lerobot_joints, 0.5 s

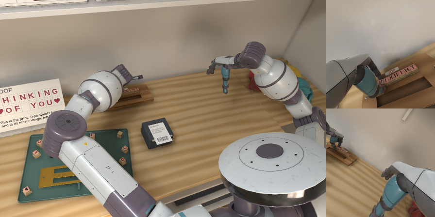R joints 108 55 -40 117 -116 102 -135, 720 -282 246, 0 0 -100, 100 0 0, 119, tips 21 -14 152, 30 130 154, 6 130 155. L joints 139 31 -113 80 67 -54 66, 977 146 46, 4 0 -100, -99 -9 -5, 6, tips 20 -39 153, 24 -76 155, 9 -56 79. Torso joints 272. Base. Camera -14 418 1018, 60 -35 -72, -39 -91 12
{"right_j1.pos": 107.6, "right_j2.pos": 55.1, "right_j3.pos": -40.1, "right_j4.pos": 116.6, "right_j5.pos": -116.0, "right_j6.pos": 101.8, "right_j7.pos": -134.7, "right_grip.pos": 100, "right_thumb_x.pos": 21.3, "right_thumb_y.pos": -13.6, "right_thumb_z.pos": 151.9, "right_index_x.pos": 30.0, "right_index_y.pos": 129.6, "right_index_z.pos": 153.6, "right_middle_x.pos": 5.7, "right_middle_y.pos": 130.3, "right_middle_z.pos": 154.5, "left_j1.pos": 139.5, "left_j2.pos": 31.4, "left_j3.pos": -113.3, "left_j4.pos": 80.0, "left_j5.pos": 67.2, "left_j6.pos": -54.2, "left_j7.pos": 66.3, "left_grip.pos": 5, "left_thumb_x.pos": 20.4, "left_thumb_y.pos": -39.2, "left_thumb_z.pos": 152.8, "left_index_x.pos": 23.6, "left_index_y.pos": -76.4, "left_index_z.pos": 155.1, "left_middle_x.pos": 8.9, "left_middle_y.pos": -55.5, "left_middle_z.pos": 78.9, "t1.pos": 271.9, "forward.pos": 0.0, "left.pos": 0.0, "turn_left.pos": 0.0}

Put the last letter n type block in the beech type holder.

{"right_j1.pos": 107.6, "right_j2.pos": 55.1, "right_j3.pos": -40.0, "right_j4.pos": 116.7, "right_j5.pos": -115.9, "right_j6.pos": 101.9, "right_j7.pos": -134.6, "right_grip.pos": 100, "right_thumb_x.pos": 21.2, "right_thumb_y.pos": -13.5, "right_thumb_z.pos": 151.9, "right_index_x.pos": 30.0, "right_index_y.pos": 129.5, "right_index_z.pos": 153.6, "right_middle_x.pos": 5.7, "right_middle_y.pos": 130.2, "right_middle_z.pos": 154.5, "left_j1.pos": 140.7, "left_j2.pos": 32.4, "left_j3.pos": -112.1, "left_j4.pos": 80.8, "left_j5.pos": 68.9, "left_j6.pos": -55.0, "left_j7.pos": 63.4, "left_grip.pos": 10, "left_thumb_x.pos": 20.9, "left_thumb_y.pos": -36.0, "left_thumb_z.pos": 152.9, "left_index_x.pos": 22.6, "left_index_y.pos": -79.9, "left_index_z.pos": 154.2, "left_middle_x.pos": 8.9, "left_middle_y.pos": -55.5, "left_middle_z.pos": 79.9, "t1.pos": 271.9, "forward.pos": -0.1, "left.pos": 0.1, "turn_left.pos": 0.0}
